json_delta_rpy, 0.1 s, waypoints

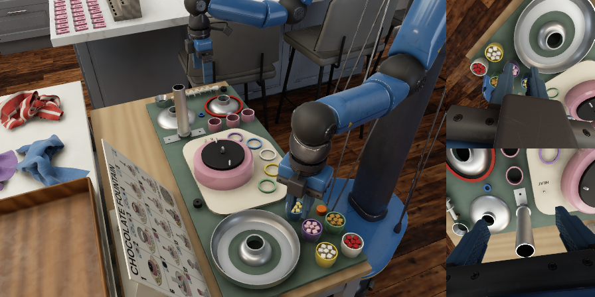R 542 -220 260, -1 0 -100, 0 100 0, 94. L 531 386 237, 0 -2 -100, 59 -81 2, 22. Base. Camera 845 814 835, -25 -72 -64, -93 36 -3

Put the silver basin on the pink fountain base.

{"right": {"position": {"x": -1.1, "y": 0.6, "z": 0.0}, "rotation": {"roll": 0.0, "pitch": -0.3, "yaw": 0.0}}, "left": {"position": {"x": -6.0, "y": 14.2, "z": -4.1}, "rotation": {"roll": 0.5, "pitch": -0.3, "yaw": 3.6}, "grip": 0.23}, "base": {"forward": 0.0, "left": -0.1, "turn_left": 0.0}}
